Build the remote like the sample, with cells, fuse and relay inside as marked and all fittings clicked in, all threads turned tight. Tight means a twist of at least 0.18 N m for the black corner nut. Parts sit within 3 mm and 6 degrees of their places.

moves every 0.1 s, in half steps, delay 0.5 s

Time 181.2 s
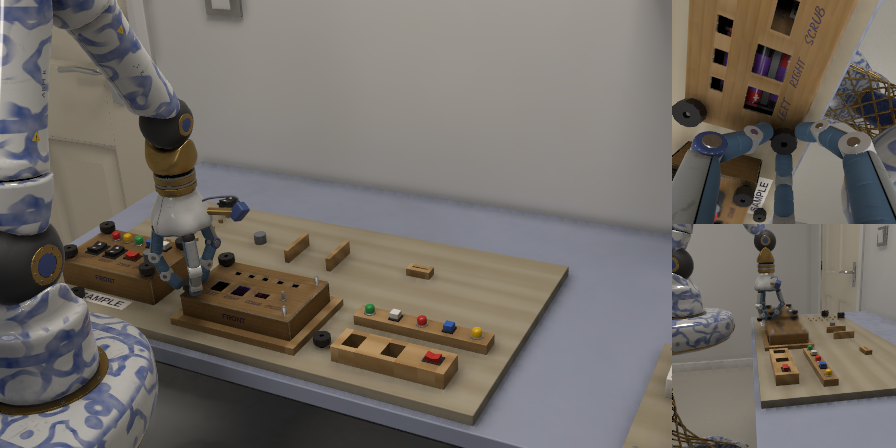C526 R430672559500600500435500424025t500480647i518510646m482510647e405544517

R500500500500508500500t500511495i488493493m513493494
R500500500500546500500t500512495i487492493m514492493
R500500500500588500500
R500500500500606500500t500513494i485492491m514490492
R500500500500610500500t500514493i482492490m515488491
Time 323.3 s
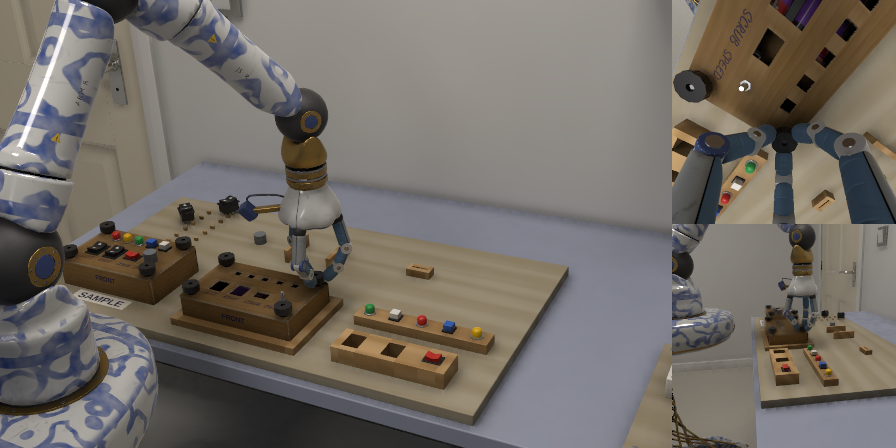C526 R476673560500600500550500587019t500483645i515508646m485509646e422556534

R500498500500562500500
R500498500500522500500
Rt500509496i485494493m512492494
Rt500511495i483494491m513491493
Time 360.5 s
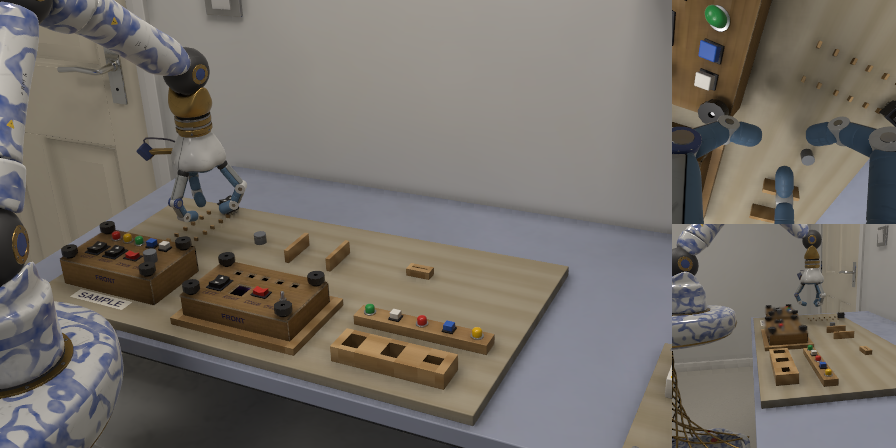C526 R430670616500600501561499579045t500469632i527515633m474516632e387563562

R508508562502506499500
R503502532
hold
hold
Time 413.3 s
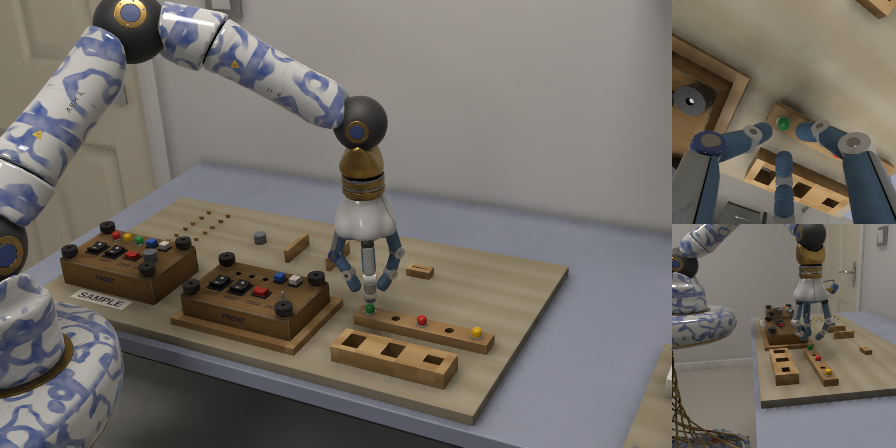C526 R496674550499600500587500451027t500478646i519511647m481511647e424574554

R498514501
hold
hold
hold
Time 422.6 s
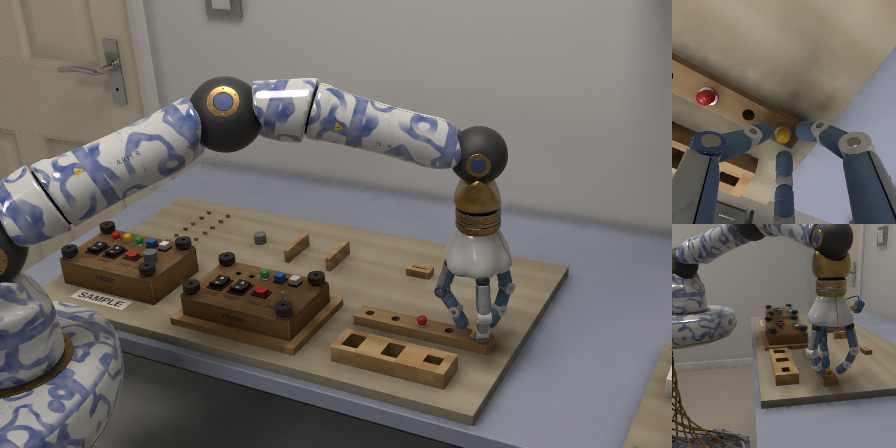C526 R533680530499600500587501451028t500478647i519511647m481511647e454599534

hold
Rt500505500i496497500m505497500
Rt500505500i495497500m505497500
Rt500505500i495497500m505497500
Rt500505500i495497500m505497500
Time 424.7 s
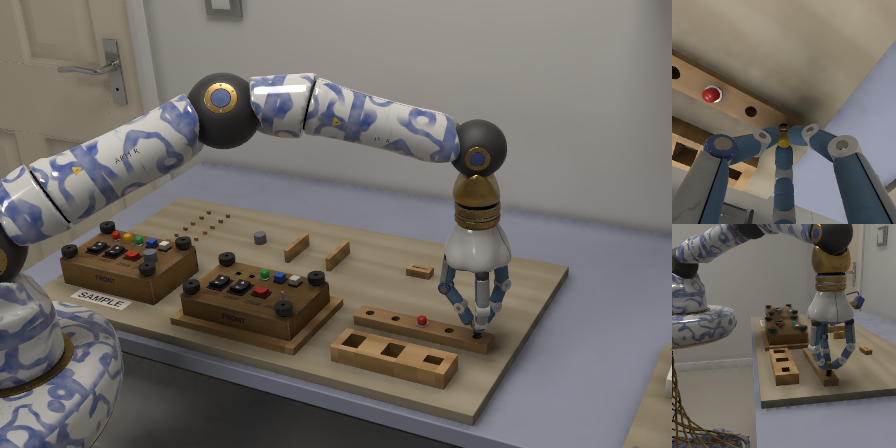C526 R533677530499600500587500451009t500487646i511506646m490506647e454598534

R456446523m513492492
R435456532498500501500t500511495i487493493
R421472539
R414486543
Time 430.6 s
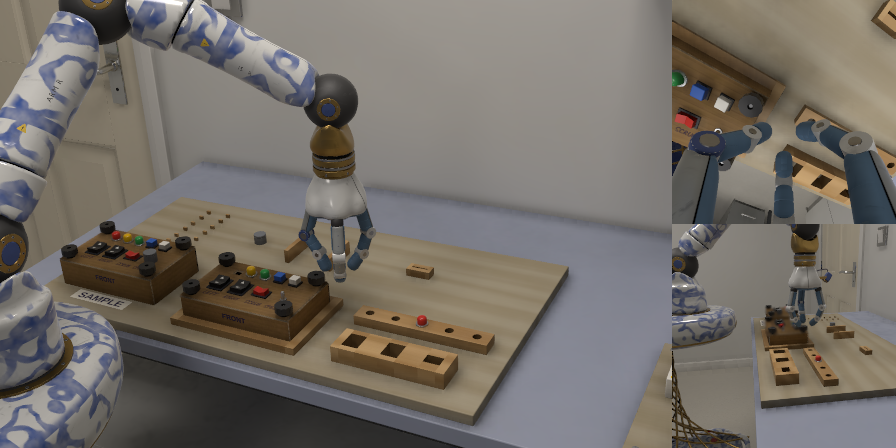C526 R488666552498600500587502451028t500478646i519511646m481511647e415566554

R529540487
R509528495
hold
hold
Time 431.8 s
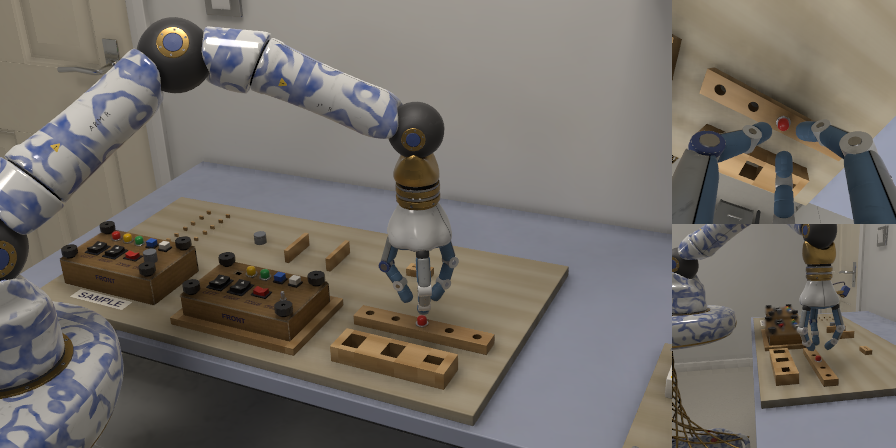C526 R514674540500600500587500451028t500478646i519511646m481511647e439582547

hold
R500500500
hold
Rt500502500i498499500m502499500
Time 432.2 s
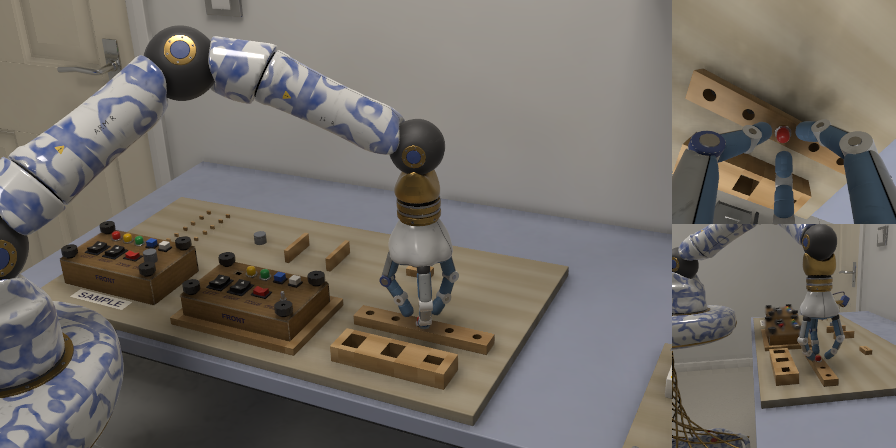C526 R514680540500600500588500452028t500478646i519511646m481511647e440585548

Rt500504500i496498500m504498500
hold
R500498500t500504500i496498500m504497500
Rt500504500i496498500m504497500
Rt500504500m504497500
Rt500504500i496498500m505498500
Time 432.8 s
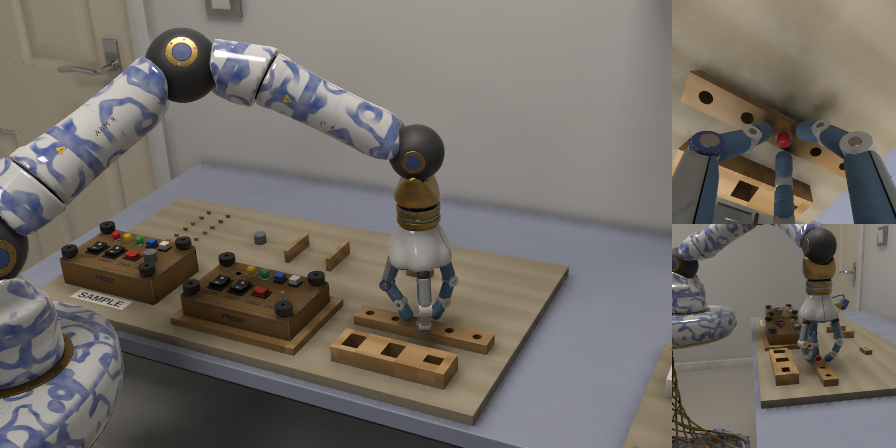C526 R514681540500600500587500452027t500478646i519511646m481511647e440586548

Rt500504501i496498501m505498500
Rt500499500i496498500m501500499
Rt500502499i497498498m504497498
Rt500506496i492495494m509494494
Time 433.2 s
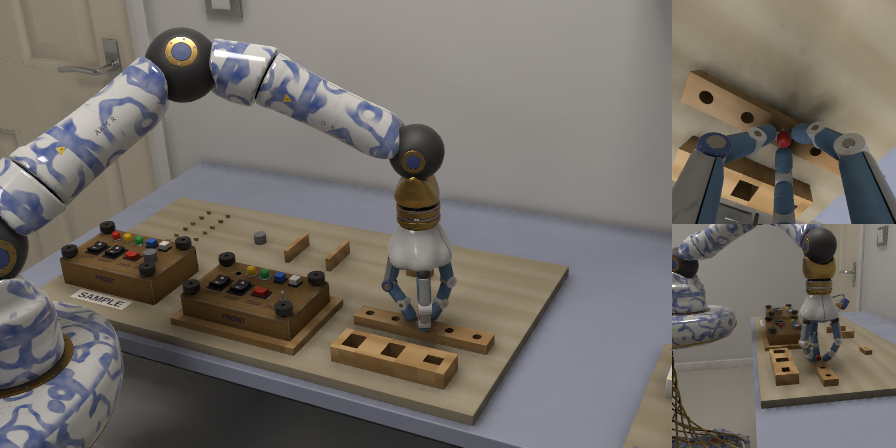C526 R514681540500600500587500452017t500483646i515508646m486508647e440586548

Rt500508496i492495494m511494494
hold
R500496500i492496496
R500490500
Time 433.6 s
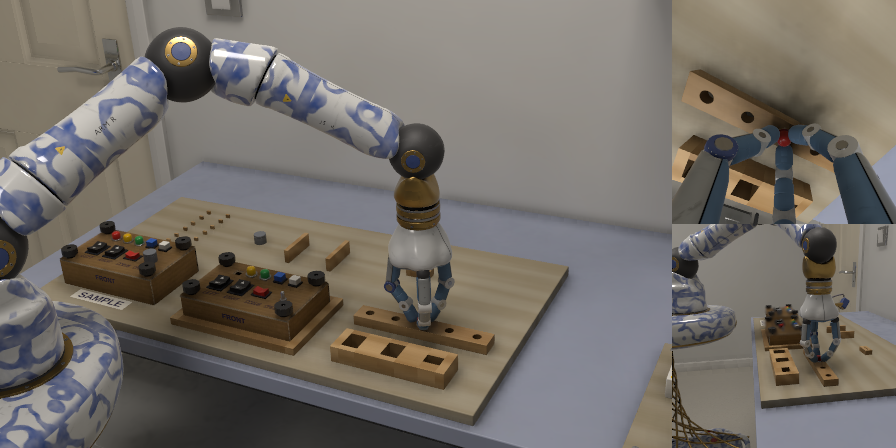C526 R514681540500600500587500452011t500486647i512507648m489507648e440586548

R500482500
R500478500
R498484501
hold
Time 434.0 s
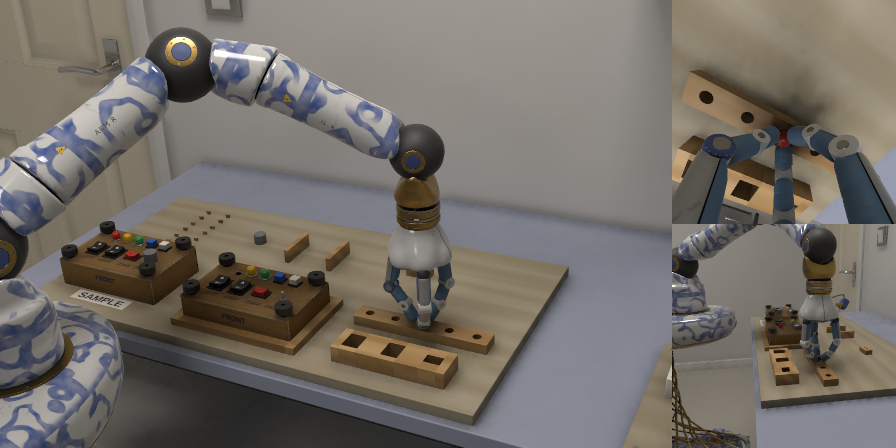C526 R514681540500600500587500452009t500487646i511506646m490506646e440586548

hold
hold
hold
R495472503
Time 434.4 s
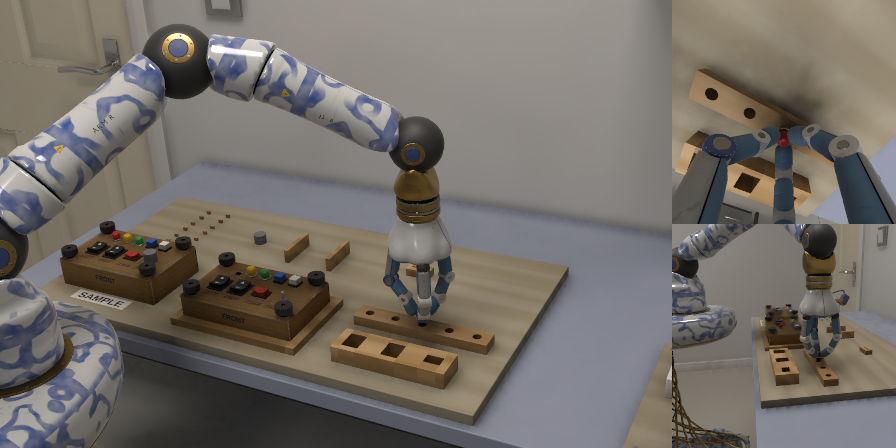C526 R514678540500600500587500452009t500487646i511506646m490506646e440584548

R486444507500498500500
R462438518500496500500
R437448531501494502500
R418466541501492502500t500508497i491494495m509494495
R406484545498490501500t500509496i490493494m510493494e419452522
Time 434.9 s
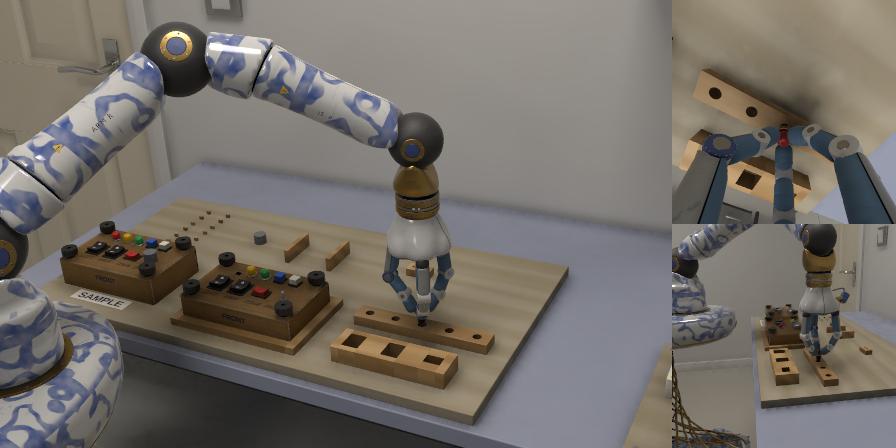C526 R514677540500600500587500452009t500487646i511506646m490506646e439584548

R401494548498490501500t500510495i489492493m512493493e418458521
R400498551499490503500i488492493m513492493e421460513
R399498549499488503500e423462504
R399500549499488503500m512492493e425464499
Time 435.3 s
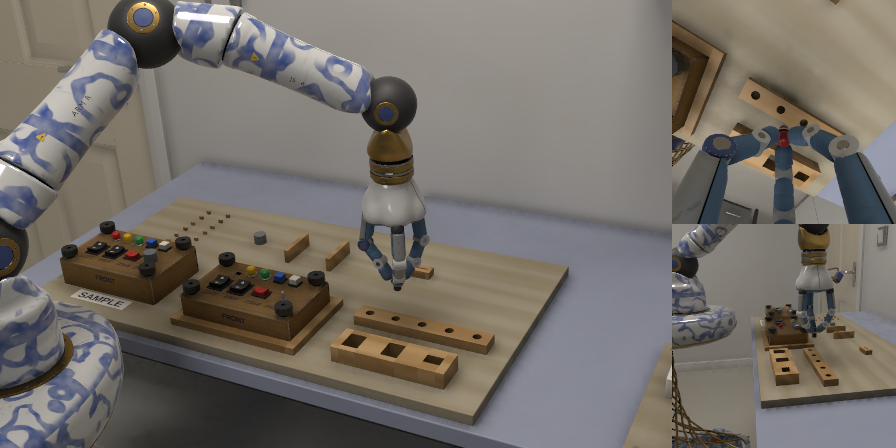C526 R504665545500600501589500455009t500487646i511506646m490506646e430574549

R400500551501490502500e428468493
R400498551501490502500e429472490
R401498548499490503500
R404502546498490501500
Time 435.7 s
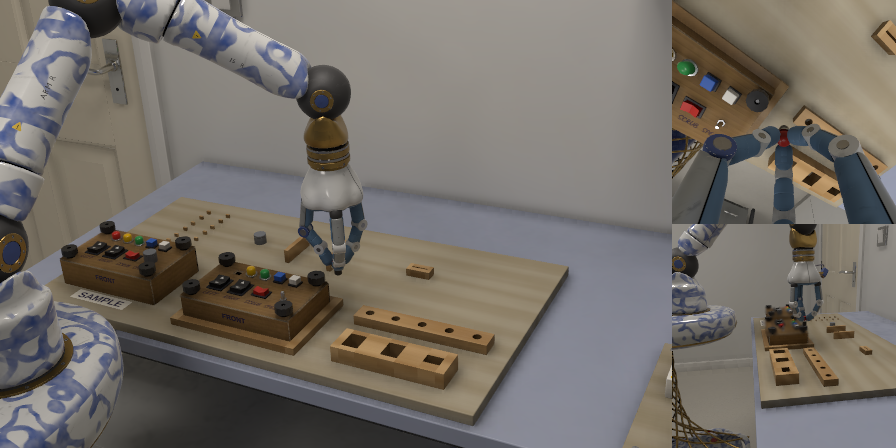C526 R482663555500600500592500462008t500487646i511506646m490505646e413564552

R427516537500492500500
R453526523501494502500
R479520511
hold
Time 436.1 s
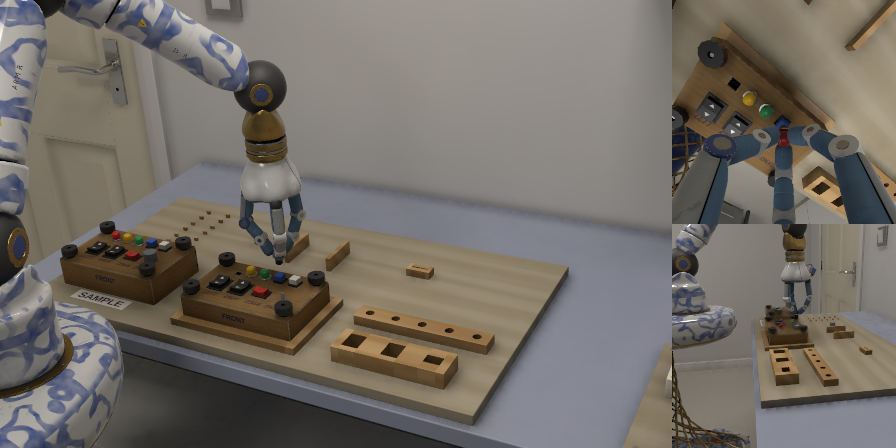C526 R460663566500600500595500470008t500487646i511506646m490505646e396556551

hold
hold
R500508500498500501500
R500516500
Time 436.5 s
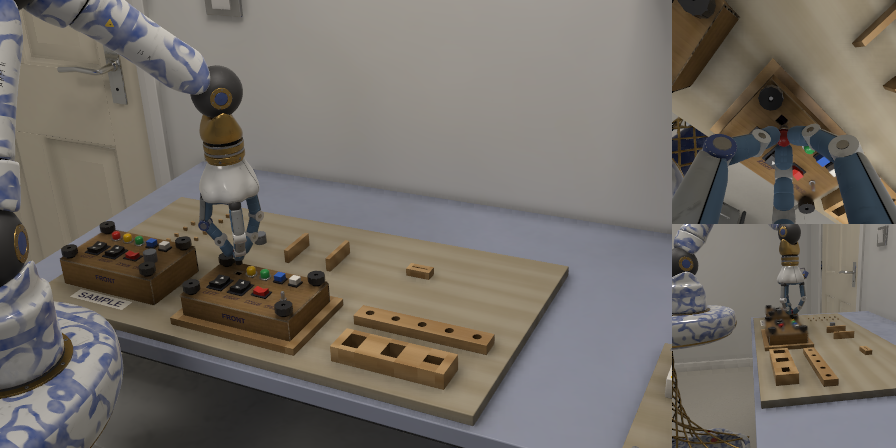C526 R447666572500600500597500475008t500487646i511506646m490505646e387554549

R500518500498500501500
R500516500
R500514500
R500514500
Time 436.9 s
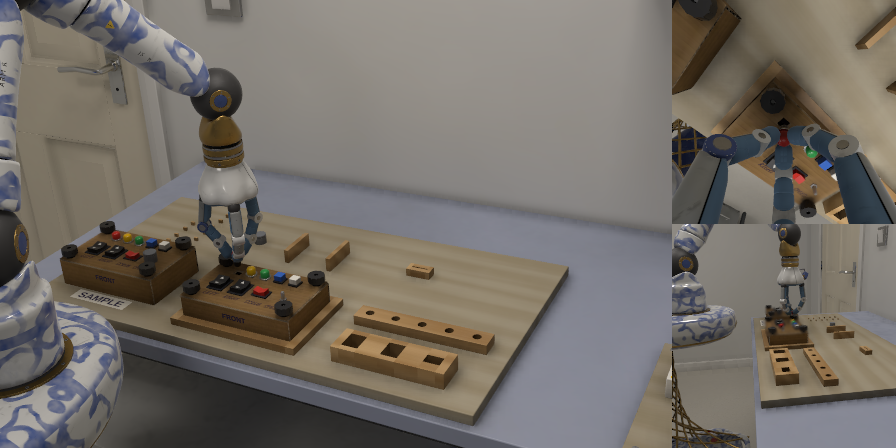C526 R446667573500600500597500475008t500487646i511506646m490505646e387554550

hold
R500502500
hold
hold
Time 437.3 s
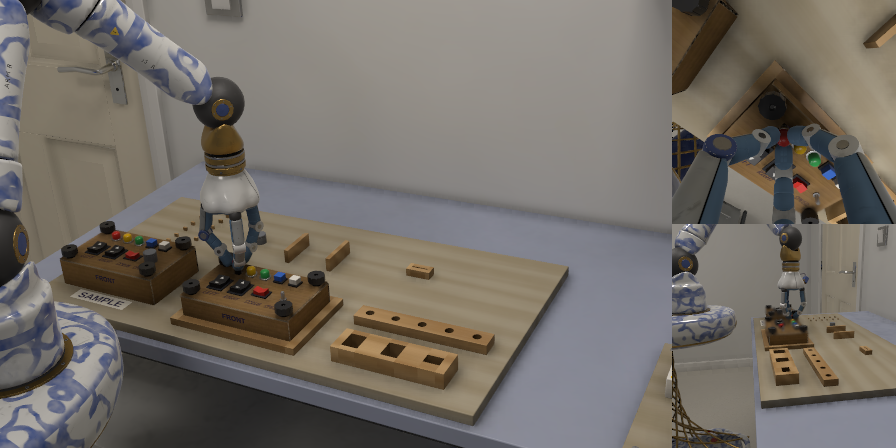C526 R446671573499600499597501475008t500487646i511506646m490505646e388556552

Rt500505498i494496497m506496497
Rt500501500i499500500m501500500
Rt500499500i501500500m499500500
Rt500498500i501501500m499501500
Rt500498499i502501499m498501499
Rt500497499i502501499m498501499
Ri502501500m498501500
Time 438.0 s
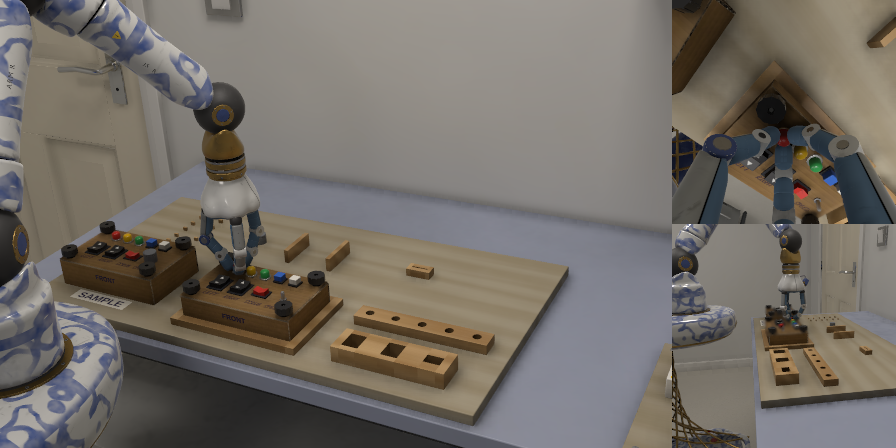C526 R446673573499600499597501475009t500487646i511506646m490505647e389557553

Rt500499500m496502500
Rt500499501i502501501
hold
hold
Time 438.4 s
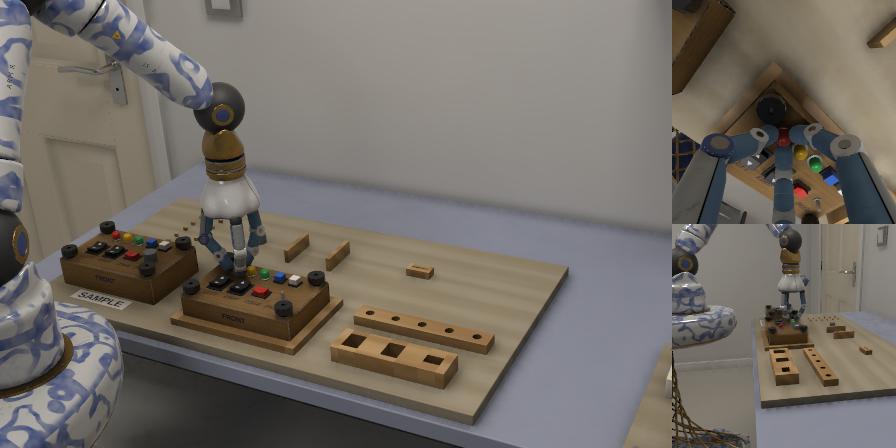C526 R446673573499600499597501475013t500484646i513507646m488507647e389557553

R500478504t500494500i505503500m495503500
R501460515t500493500i506504500m494504500
R506466549499498498500i505503500
R510482587500496500500t500498500
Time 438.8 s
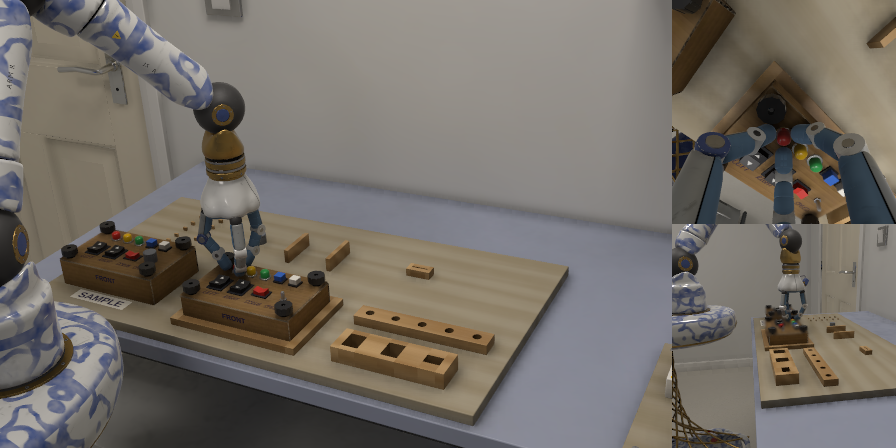C526 R446673573499600499597501475018t500482646i515508646m486508646e389557553

R510492608500494500500
R511498610502494499500
R511500610502494499500e507550553
R511504612502494499500e512556553
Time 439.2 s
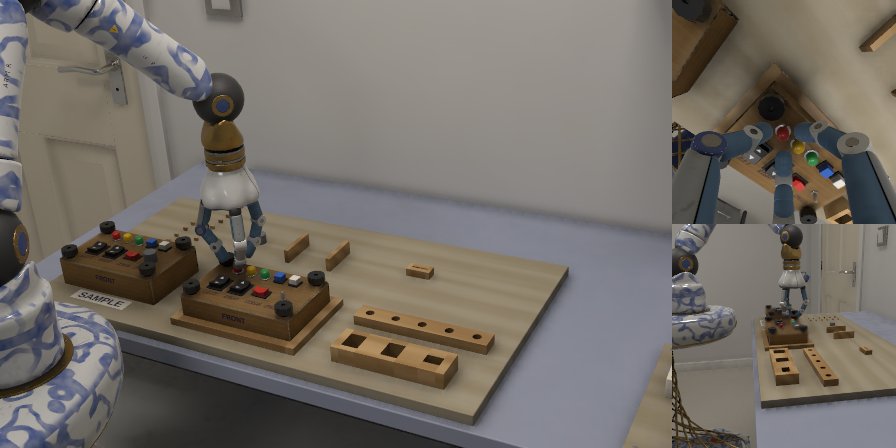C526 R446668574499600499597501475028t500477647i519511646m481511646e387555551

R510518605504494500500e517560550
R509534590504494500500e522560545
R506550558
R503554528
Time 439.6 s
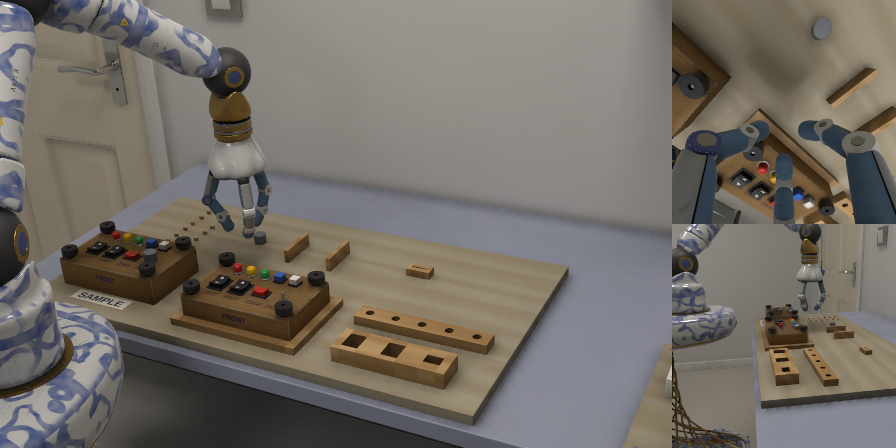C526 R448666593499600498598500478034t500475647i521512647m478513646e387563561

R502534508
R502512499
hold
hold
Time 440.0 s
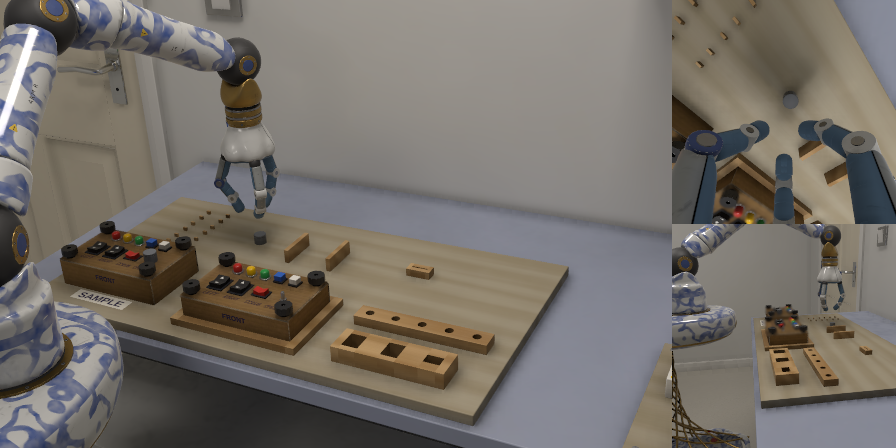C526 R450669618500600499599500483034t500475647i521512647m478513646e391576572

R499518503
R496534502500498500500
R498536501
R500526500
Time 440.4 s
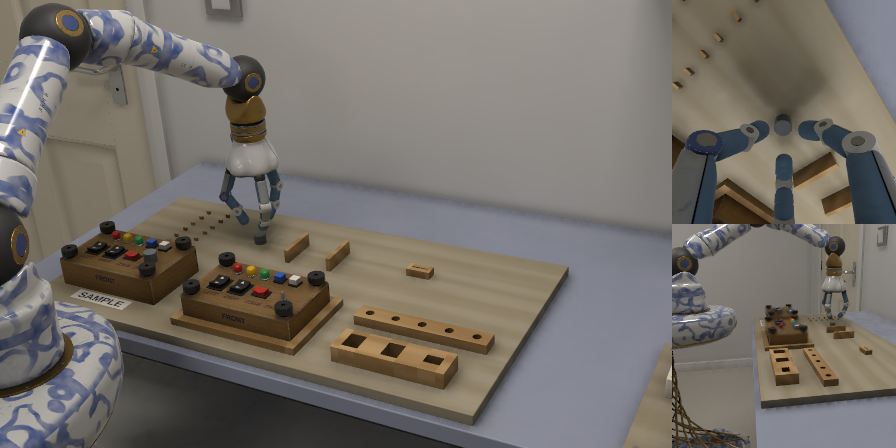C526 R450677621500600500599500483034t500475647i521512647m478513646e393581575

R500514500
hold
hold
hold
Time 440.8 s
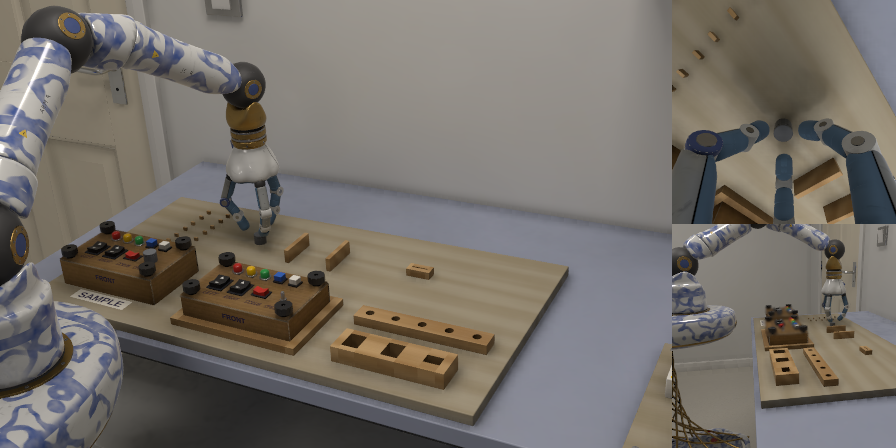C526 R450681622500600500599500484034t500475647i521512647m478513646e393582576

Rt500506500i495497500m504497500
R500498500t500511500i491495500m509495500
Rt500503499i497498499m503498499
Rt500506497i492495496m508495496
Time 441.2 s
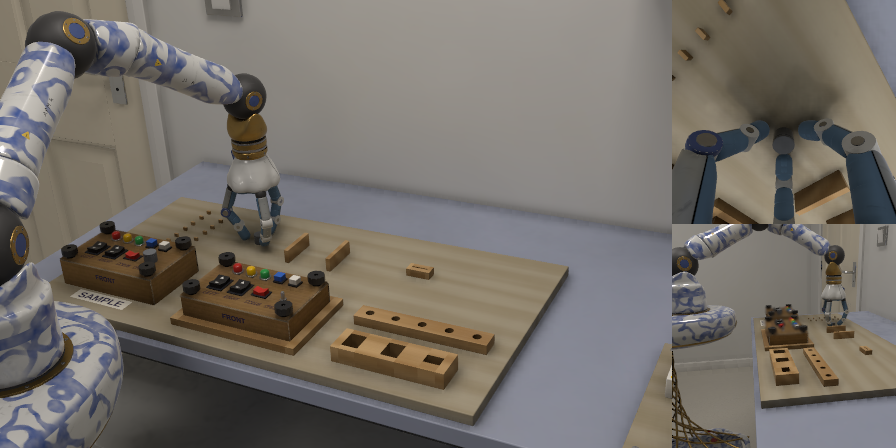C526 R450685622500600500599500484034t500475647i521512647m478513646e394584577

Rt500501500i497498500m501500500
Rt500502500i498499500m502499500
Rt500505499i495497498m506497498
Rt500507497i492495495m509494495
R500492500t500505498i494497497m507496497
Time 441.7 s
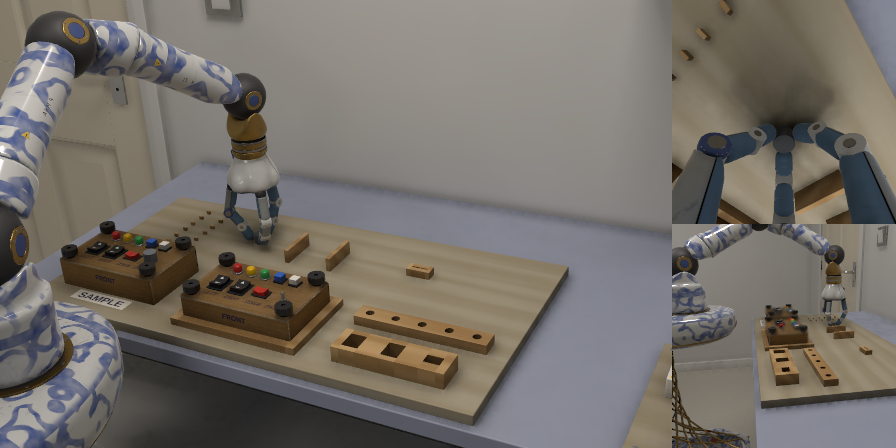C526 R450684622500600500599500484020t500482647i516509647m483510647e394584577

R500482500
R500480500
hold
hold
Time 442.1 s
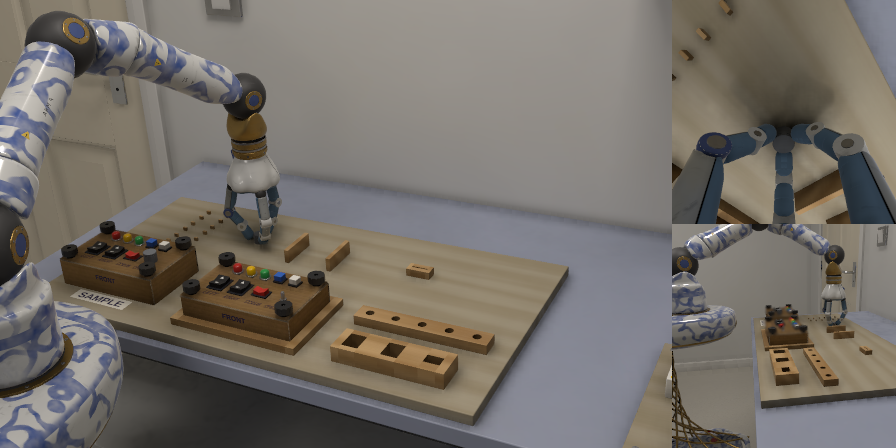C526 R450684622500600500599500484018t500483646i514508646m484509646e394584577

hold
hold
R502472495t500506497i494496497m507495496
R502444487500498500500
